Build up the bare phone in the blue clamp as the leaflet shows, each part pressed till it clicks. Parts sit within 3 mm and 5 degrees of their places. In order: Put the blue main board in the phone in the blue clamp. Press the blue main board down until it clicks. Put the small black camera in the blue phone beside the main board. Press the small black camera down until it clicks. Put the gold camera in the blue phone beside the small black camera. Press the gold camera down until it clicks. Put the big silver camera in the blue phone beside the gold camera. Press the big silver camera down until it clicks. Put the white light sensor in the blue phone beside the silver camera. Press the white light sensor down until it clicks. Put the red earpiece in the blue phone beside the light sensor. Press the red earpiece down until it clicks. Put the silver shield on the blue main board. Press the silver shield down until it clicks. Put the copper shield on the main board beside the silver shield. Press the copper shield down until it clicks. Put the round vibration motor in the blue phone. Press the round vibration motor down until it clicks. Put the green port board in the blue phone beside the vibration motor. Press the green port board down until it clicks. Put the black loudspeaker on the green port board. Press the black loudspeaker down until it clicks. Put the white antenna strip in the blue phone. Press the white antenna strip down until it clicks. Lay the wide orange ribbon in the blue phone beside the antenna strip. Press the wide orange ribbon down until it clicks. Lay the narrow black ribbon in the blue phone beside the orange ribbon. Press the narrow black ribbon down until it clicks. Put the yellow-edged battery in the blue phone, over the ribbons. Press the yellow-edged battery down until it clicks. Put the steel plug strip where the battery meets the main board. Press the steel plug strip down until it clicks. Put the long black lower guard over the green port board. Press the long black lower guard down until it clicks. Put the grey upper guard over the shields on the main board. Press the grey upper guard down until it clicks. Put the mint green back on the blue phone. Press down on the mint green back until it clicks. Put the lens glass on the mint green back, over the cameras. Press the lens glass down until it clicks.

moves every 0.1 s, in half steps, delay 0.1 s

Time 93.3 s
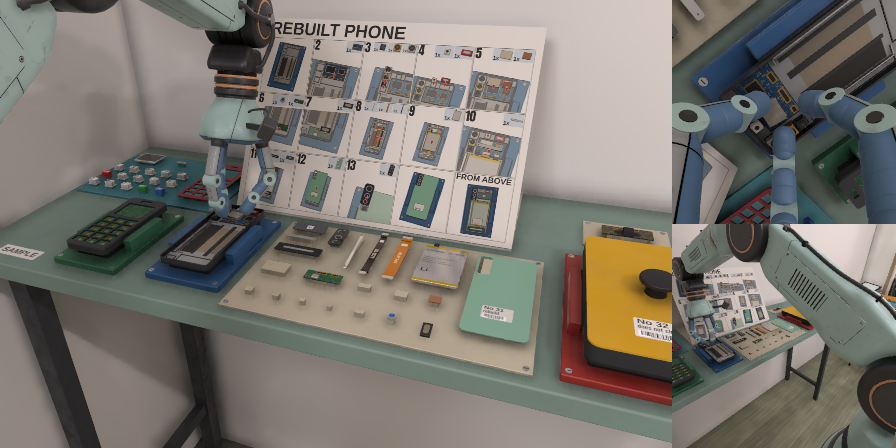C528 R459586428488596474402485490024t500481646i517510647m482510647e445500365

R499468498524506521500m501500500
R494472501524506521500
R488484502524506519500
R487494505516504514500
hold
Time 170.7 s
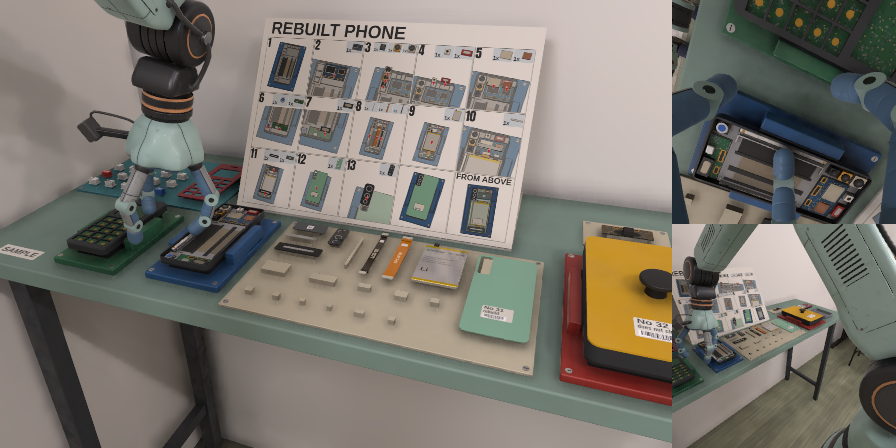C528 R438586414478598498541511590073t500455647i539522647m462522645e438476346

R497522499
R496526500m496502503
R498500501499500503500m494503504
R496498500m493504505
Rm493504503
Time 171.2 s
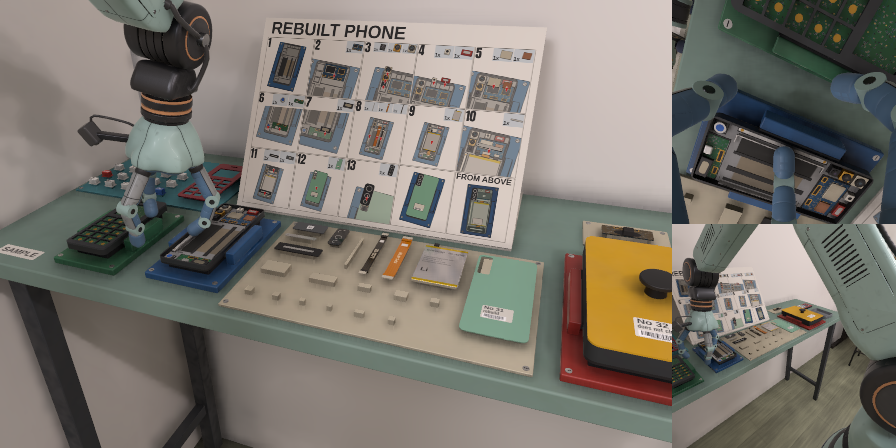C528 R438586415480598498542510590072t500455647i539522647m465521646e438476345

Rm494504502
hold
Rm493504501
R499504498500498504500
R499492498
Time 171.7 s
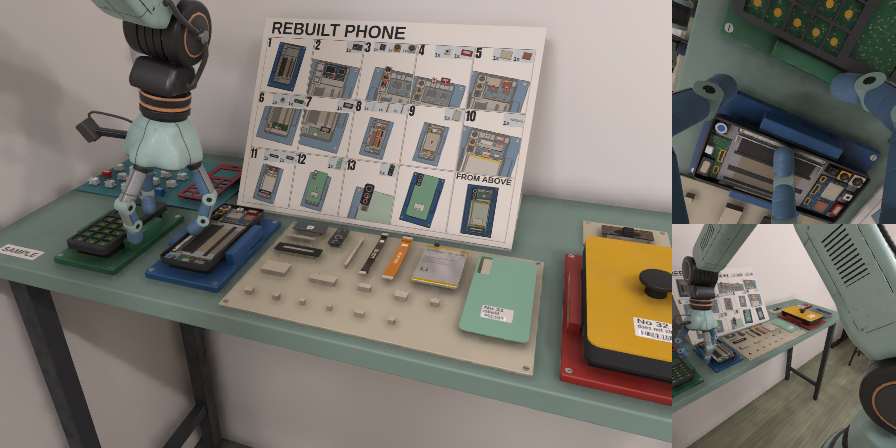C528 R438586415479598498542510590073t500455647i539522647m463522647e438475345

R499484498m493504501
R500488500m495502500
Rm502498499
Rm504497499
Rm504498499
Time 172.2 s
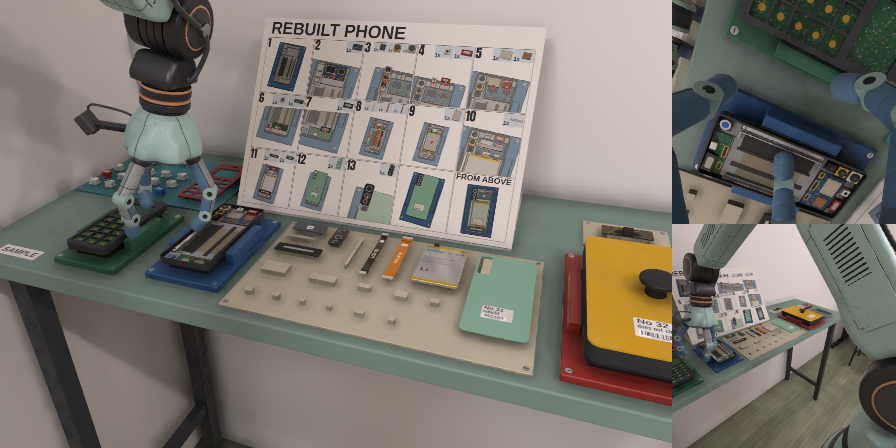C528 R437584414478597498541511591077t500455647i539522647m458524648e438475344

R503496501499500498500
R511486499501500493500
R522480495502500486500
R535482493501500477500
R540488495502500474500
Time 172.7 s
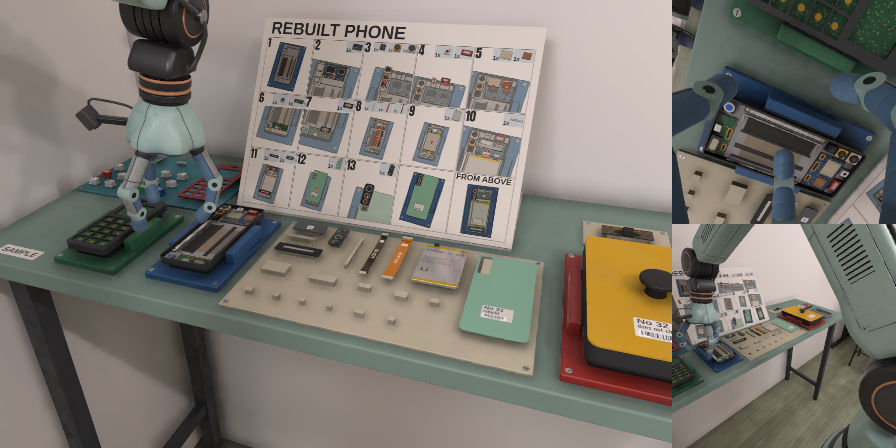C528 R441581414485599499542507591075t500455647i539522647m460523647e437473343

R535492498501498477500
R523496497501498484500
R511498499
hold
hold
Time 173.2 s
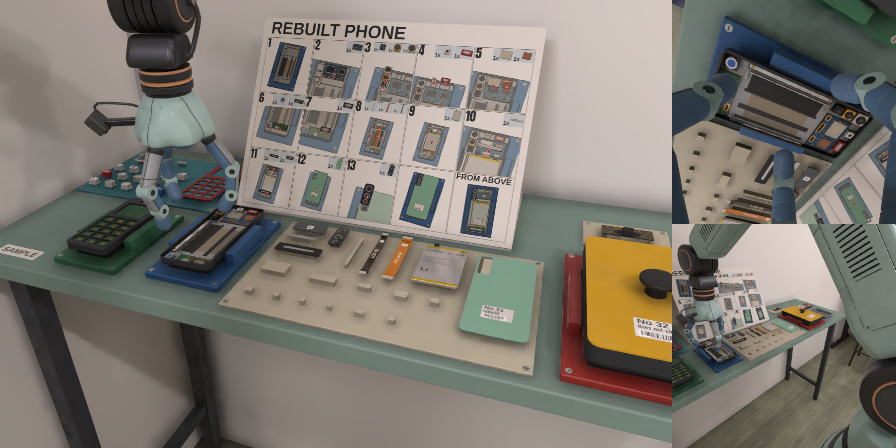C528 R448579413500600500542500591075t500455647i539522647m460523647e436471340

hold
Rt500496501i503502501m497501501
Rt500485503i512507502m488507502
Rt500474502i523514502m477513502
Rt500470499i527516499m473516499
Rt500480498i520512497m480512497
Rt500488497
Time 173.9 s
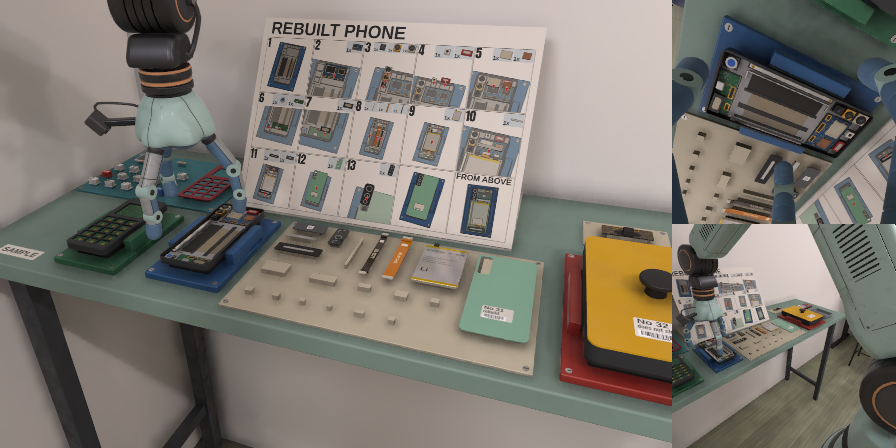C528 R448579413500600500541500591124t500430649i560535649m439535649e436471340

hold
hold
hold
R515500499501498502500t500503500i497498500m503498500
R530502498502492504500t500514500i489494500m511494500
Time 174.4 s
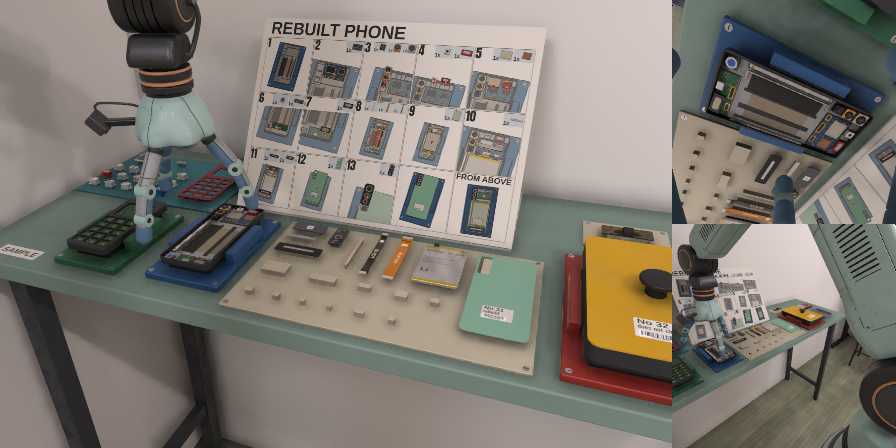C528 R448579413500600500541500591142t500418646i570541646m429541647e436471340

R550502497505486504500i489494500
R569500494506482508500t500511500i490494500m509494500
R583500491507478510500t500506500i496498500m503498500
R596502489509474509500t500505500i496497500m504498500
R600502489510474511500t500498500i498499500m502499500
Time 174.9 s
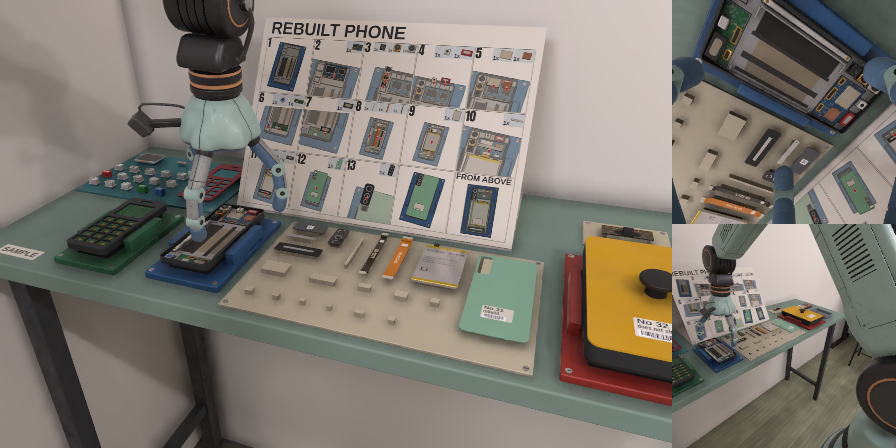C528 R463579412493600504528498596118t500434647i557533647m441534647e443472339

R598500490508474512500t500498501i492495501m508495501
R598502490507472510500t500499500i499500500m500499500
R596502491509472509500t500505500i494496500m506497500
R592502491509474509500t500503499i503501499m499501499
R583502491507478510500t500504500i497498500m505497500
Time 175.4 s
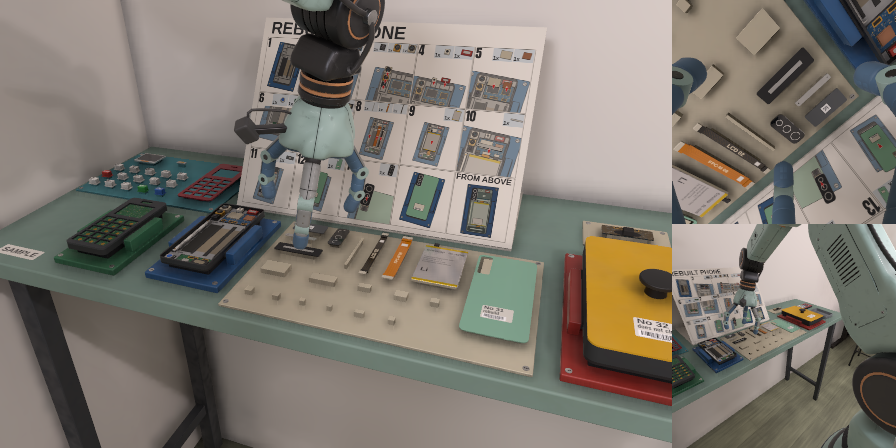C528 R490580410481598509504492600109t500435647i552530647m446531647e457479341

R568502492506482508500t500499500i504502500m497501500
R555502494505484506500t500499500
R543500496505488504500i503502500
R532500497504492503500
R515502499
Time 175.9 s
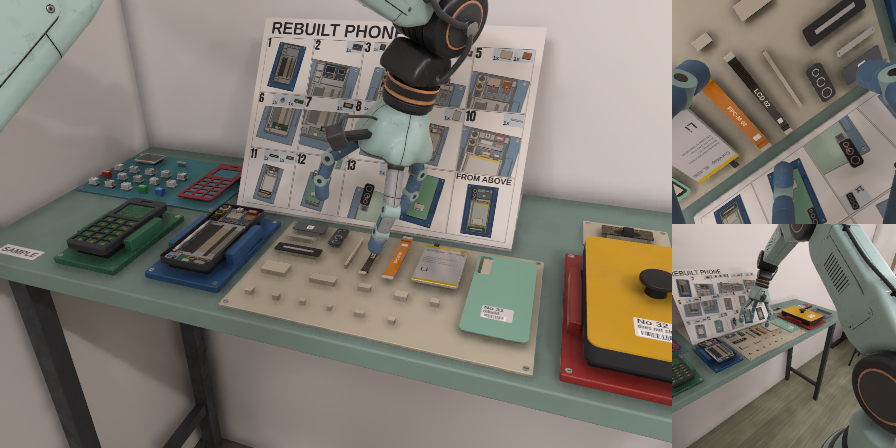C528 R507580408472595510488486598110t500436647i555531647m445531647e469488343

R504500500
hold
hold
R500512500
R499524498
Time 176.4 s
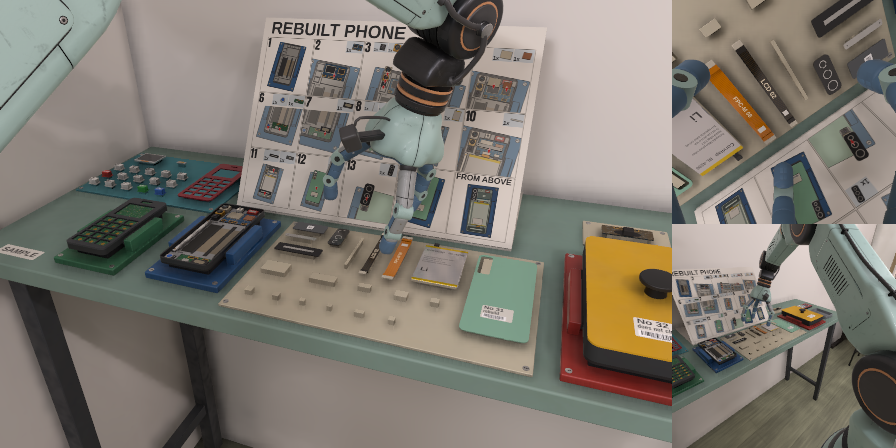C528 R510580407471595511486485598111t500436647i555531647m445531647e471490343

R499534498
R500536500
R500530500
R500522500
hold
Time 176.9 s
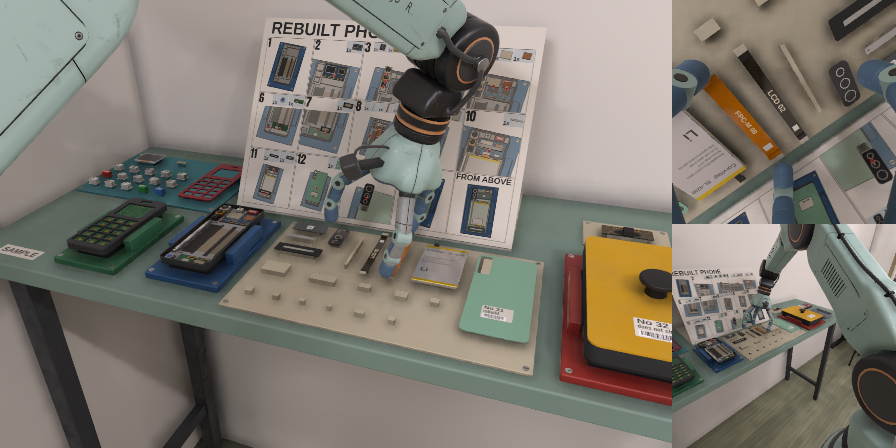C528 R509589407471595511486485598111t500436647i555532647m445531647e472492344

R500504500
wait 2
Rt500506500i496498500m504499500
hold
Rm504498500
Rt500499500m501499500
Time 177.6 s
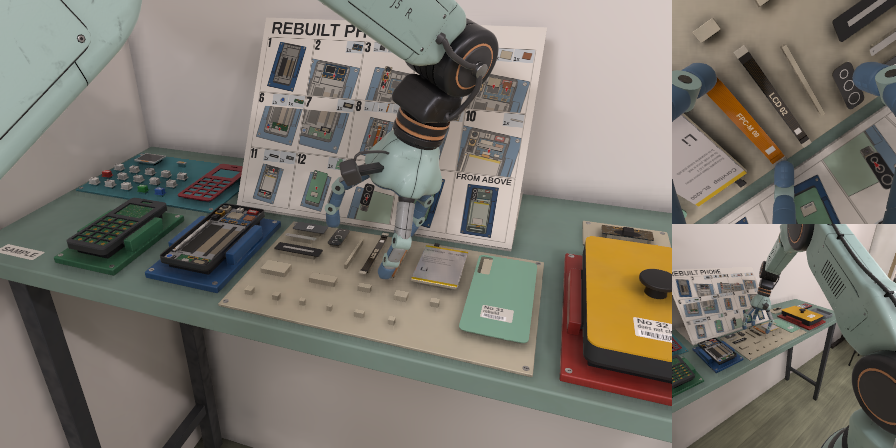C528 R509590407471595511486485598104t500441647i552530647m448531647e472493344

Rt500500501i499499500m501498500
hold
Rt500502500i498499500m502499500
hold
hold
R498484501m502498500
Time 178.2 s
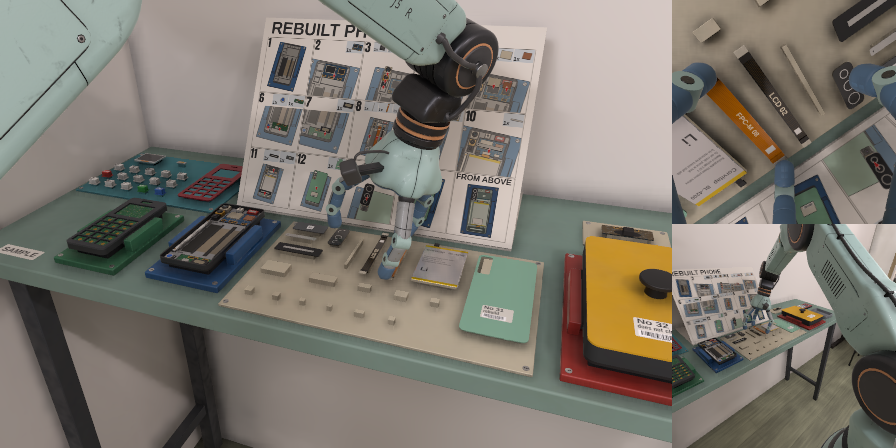C528 R509589407471595511486485598102t500441647i550529647m448531647e472493344

R490466503
R464460505
R437464508
R414478513
R399492514
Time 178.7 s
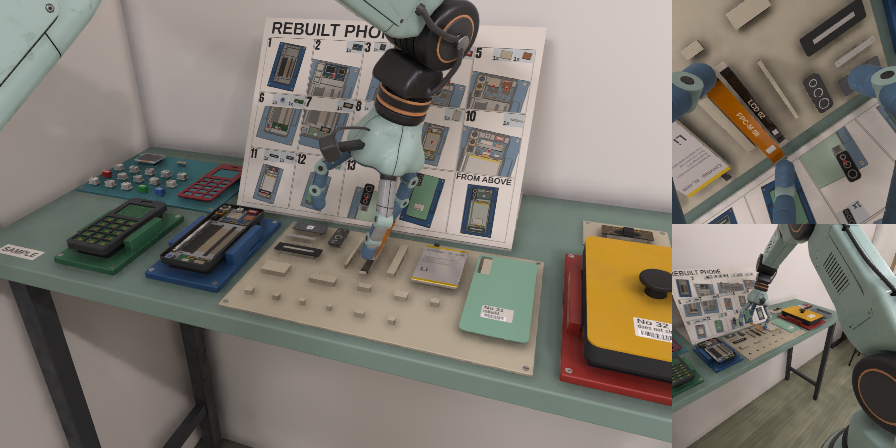C528 R502582408471595511486485598102t500440647i549529647m449531647e467487343

R393500515
R393500515
R393500515
R396500516498502501500
R402500515
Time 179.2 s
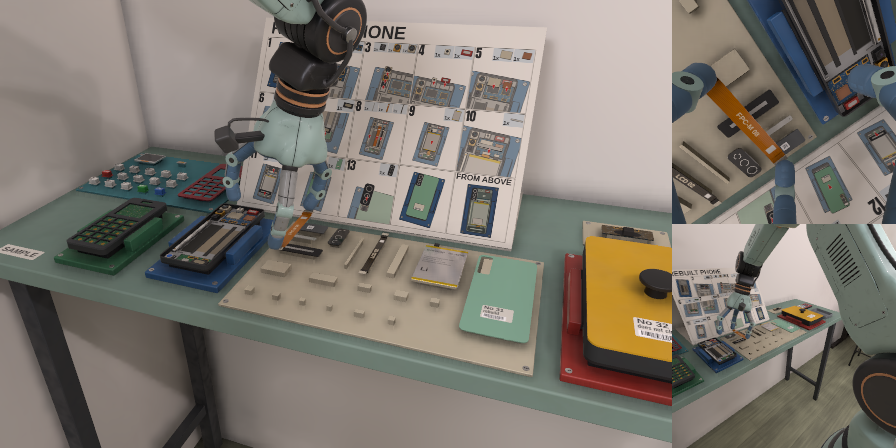C528 R473581412472595511486485598102t500440647i549529647m449531647e453477341

R410502513
R421508509501500502500
R441514508
R467522506
R488524502
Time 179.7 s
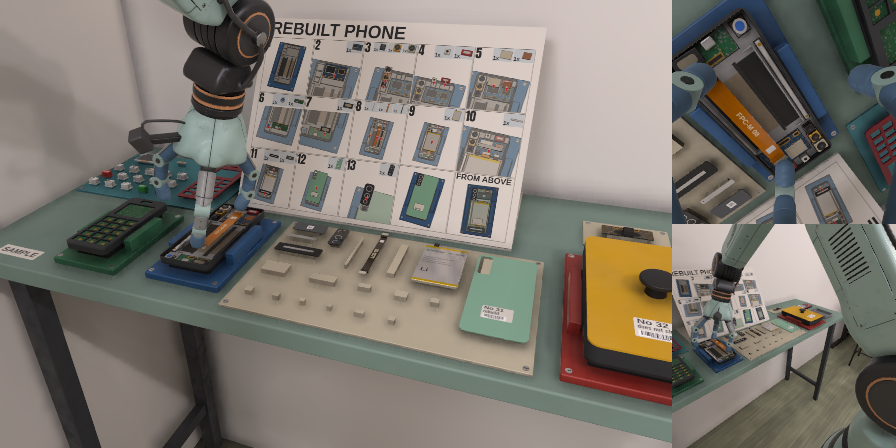C528 R450583415472595511487485598102t500440647i549529647m449531647e444474341

R500516500
hold
hold
R500500500
hold
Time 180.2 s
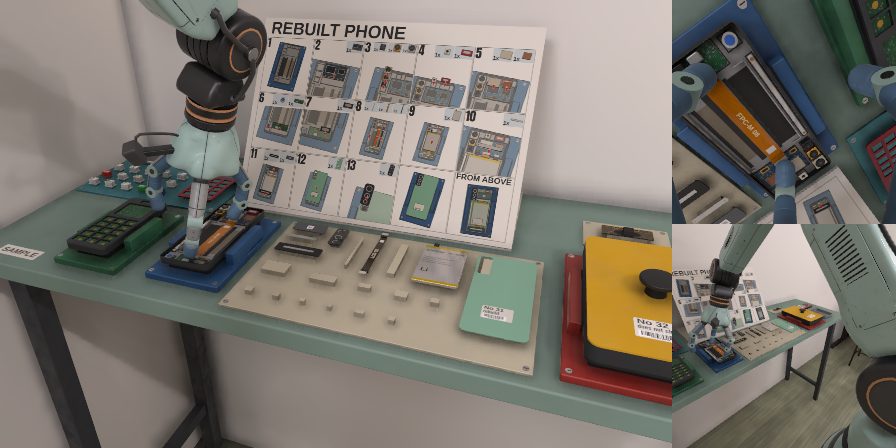C528 R449586416471595511487485598101t500441647i549529647m449531647e444475343

Rt500501500i501501500m500499500
Rt500498500i503502500m498500500
Rt500497500i505503500m496501500
Rt500496500
Rm496501500
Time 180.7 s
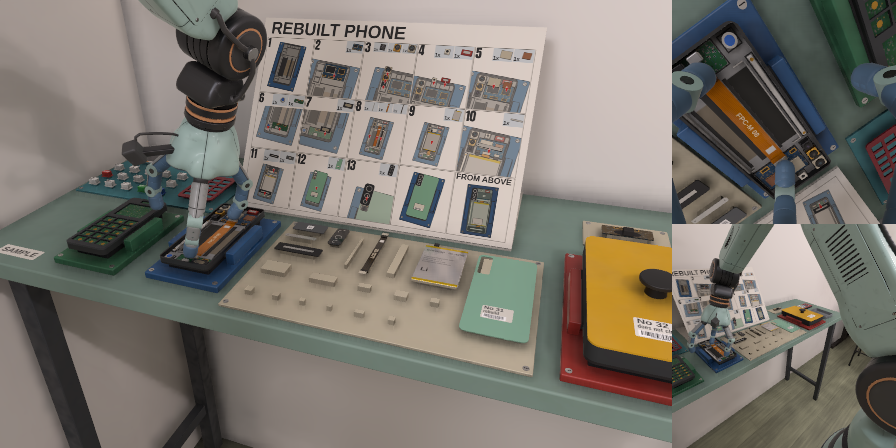C528 R449586416471595511487485598105t500440647i552530647m448531647e444475343

Rt500497500
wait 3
R502502499500498500500
R505500497500488496500t500497500m497500500
R510498497501476493500
R516496496502466490500t500495499
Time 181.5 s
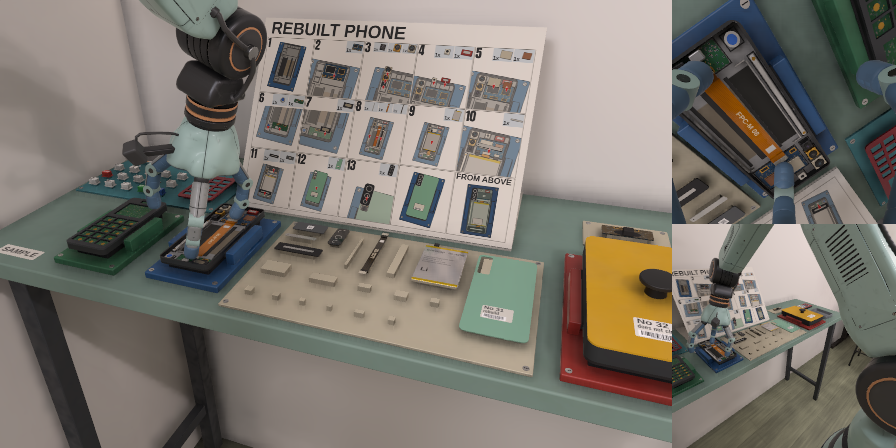C528 R449586415472595509484486598109t500439647i554531647m445531647e443475343

R520498494501462488500m501500500
R515500494503464487500t500501500
R513500495503464487500m502500500
R515500494501464488500
R513500495501464488500
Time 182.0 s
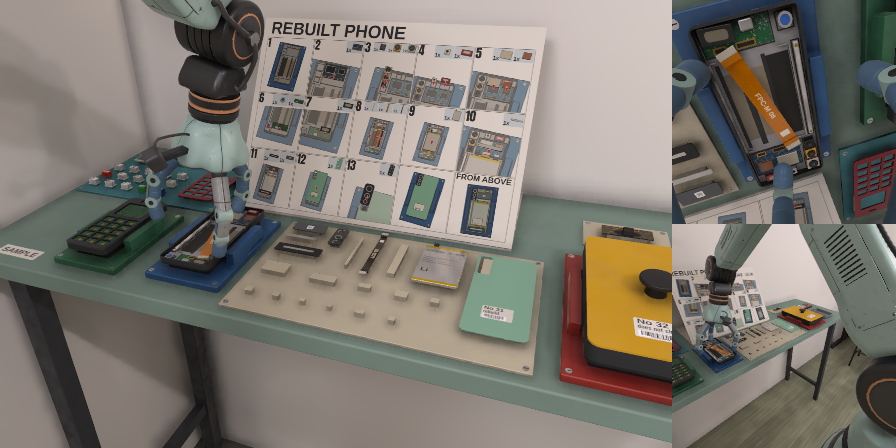C528 R453585414480598503452487587111t500436647i554532647m445531647e443475343

R511500494501464488500
R512500494501464488500
R515500494501466488500
R515500494501466488500
R512500494503464487500
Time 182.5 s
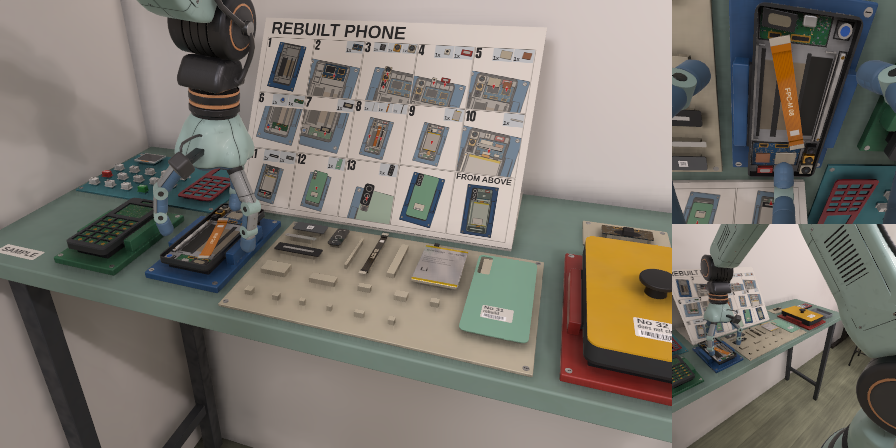C528 R458585412490599499424493565110t500437647i554532647m445531647e442475343

R512500494503464487500
R512498494501466488500
R513500495500468491500
R507500496501480493500
R502500499
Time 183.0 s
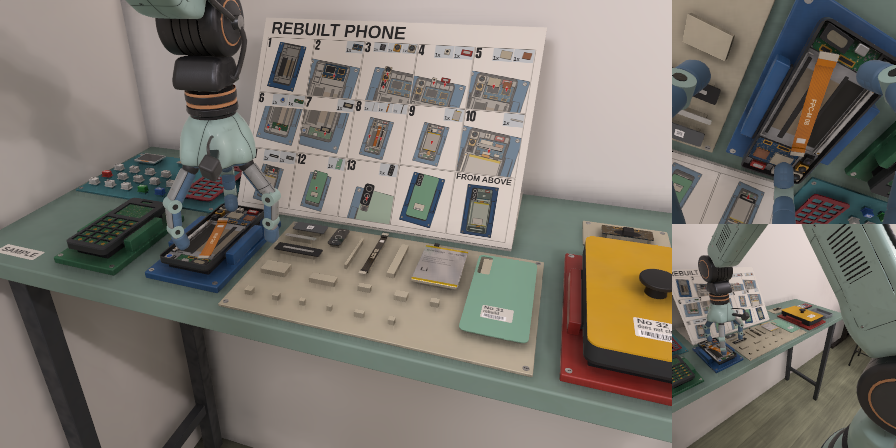C528 R462585411501600499407501537110t500437647i554532647m445531647e441474342

R500500500500500500500
hold
hold
R500502504500494500500t500505500i496498500m504498500
R501502506500488500500
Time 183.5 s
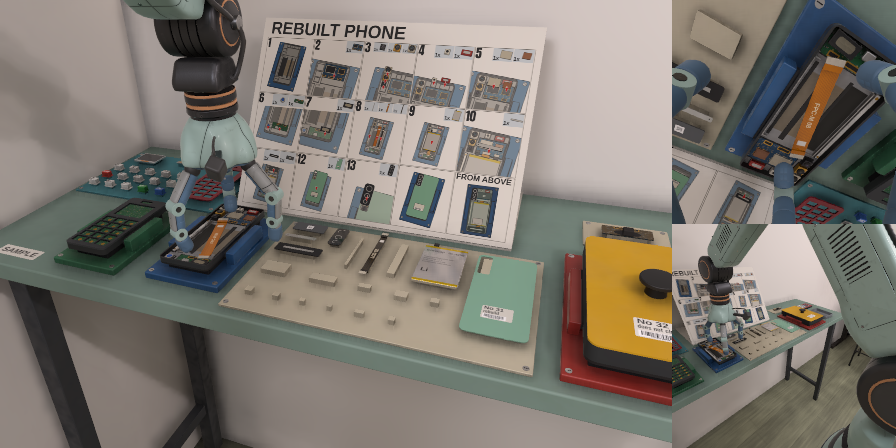C528 R462585410502600499406502534110t500437647i554532647m445531647e441474342

R501504506500484500500i496498500m504498500
R503504505500484500500t500502500i496498500m504498500
R503504505500484500500i497498500m504498500
R501506506500484500500t500502500
R500508504500484500500t500503500
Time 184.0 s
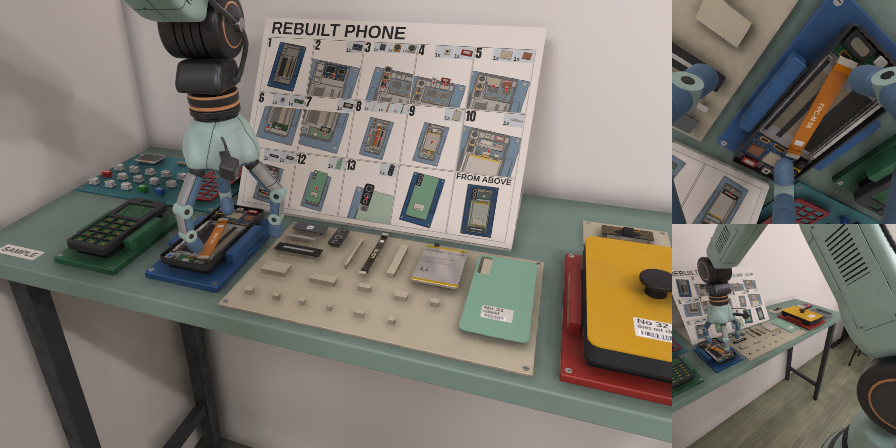C528 R462586412502600499402502521098t500442647i549529647m451528647e441475343

R501508502500484500500t500501500i497498500m503498500
R500506500500486500500t500502500i499499500m500499500
R500504500500488500500t500501500i498498500m503498500
Ri501500500m499501500
hold
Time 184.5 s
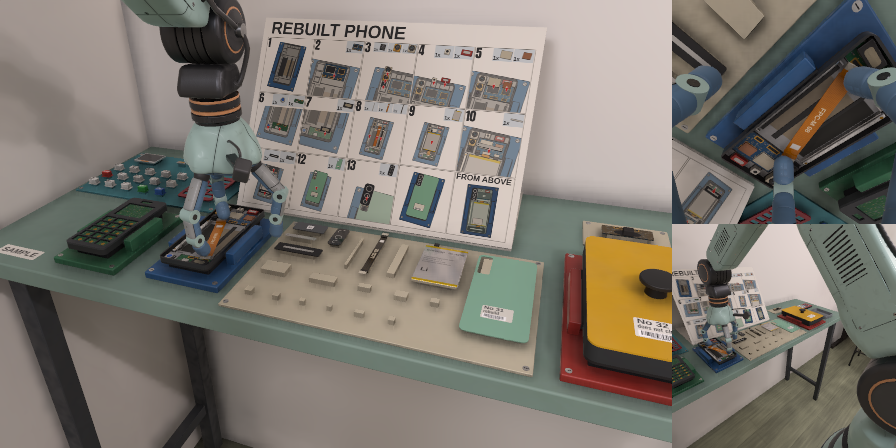C528 R462588413502600500400502507093t500445647i547527647m453527647e442475344

Ri501501500
R499504498
hold
R499504498500508500500i502501500
R500504496499514498500
R500504496499518498500
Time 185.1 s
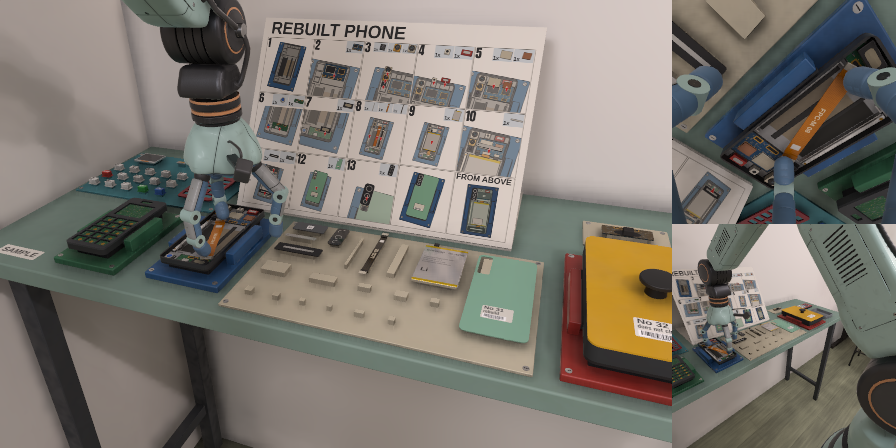C528 R462588412501600500400501508094t500445647i547527646m453527646e442475344

R499504494500518500500
R499504494500518500500
R499504494499518498500
R498504496499518498500
R498504496500518500500
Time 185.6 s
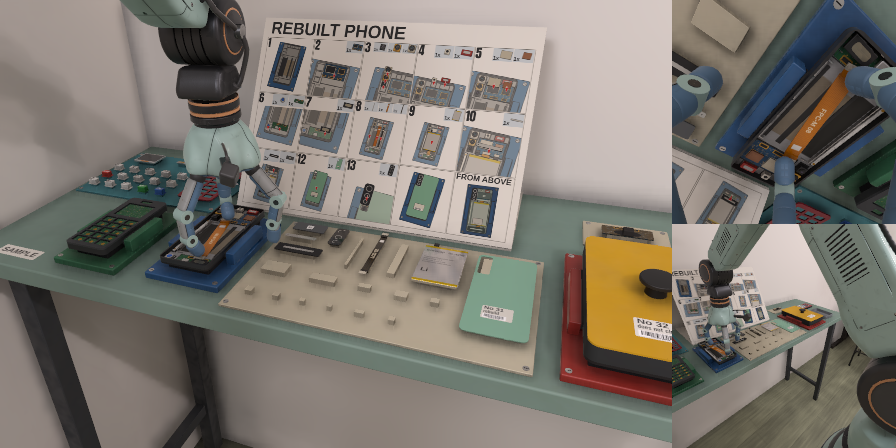C528 R462588411502600500403502524094t500445647i548528646m453528646e441475343

R497504495500518500500
R498504496499516498500
R499504498499510498500
R499504498i501501501
R499502498
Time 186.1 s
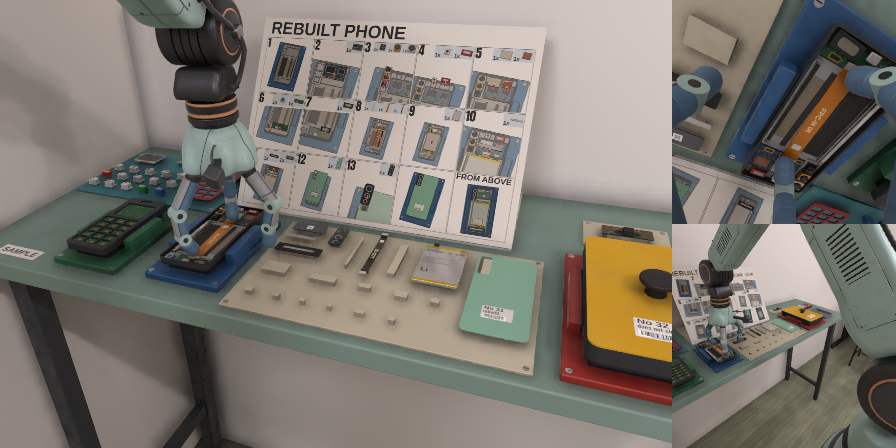C528 R462588410502600499407502537094t500445647i548527646m453528646e441474343

R500498500m499500501
R500494500
R500490500
R500486500i499499500m500499500
R500484500i499499499m501500499
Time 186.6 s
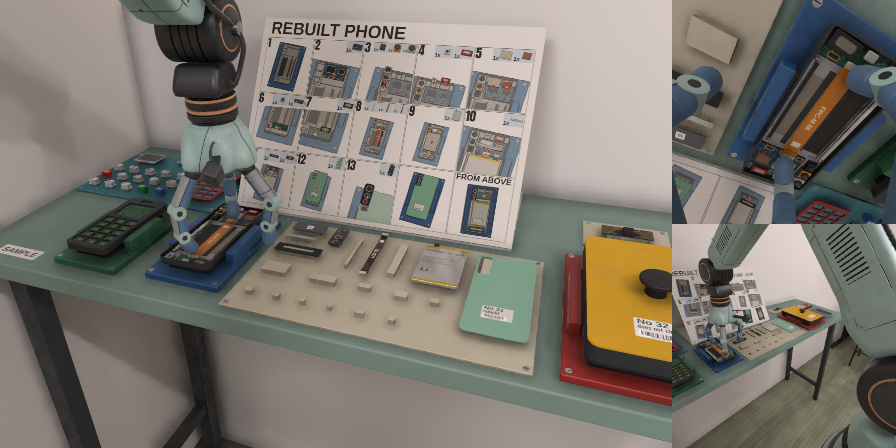C528 R462586410502600499407502538096t500445647i549528647m452528647e441474342

R500482500
R500482500
hold
hold
R500500500
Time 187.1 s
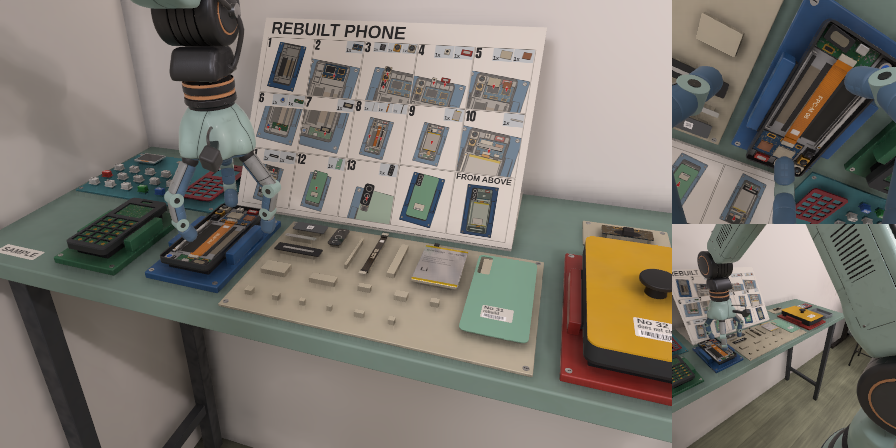C528 R462582410502600499408502538094t500445647i547527646m453528646e440472341

hold
R500502500
R500514500500496500500
R499526503498492501500
R499526503498492501500
R500522500500494500500
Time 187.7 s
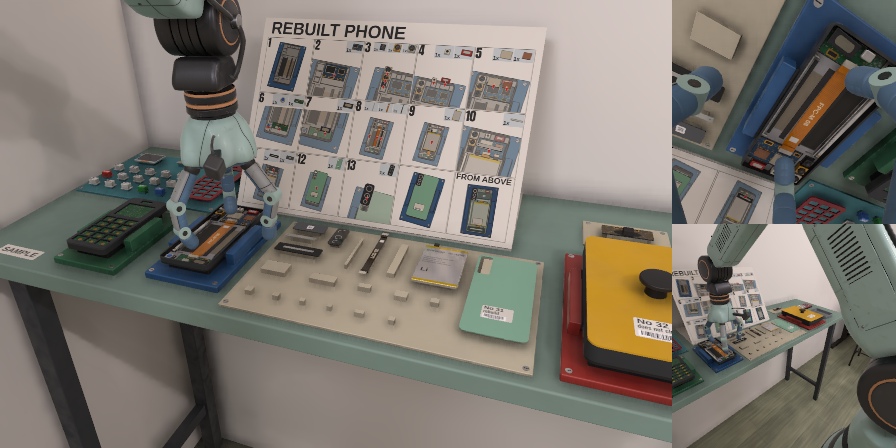C528 R462586411502600498406502534094t500445647i548527646m453528646e441474342

R499512498502500499500
R499502498500504500500
hold
R500502500500502500500
Ri500501501
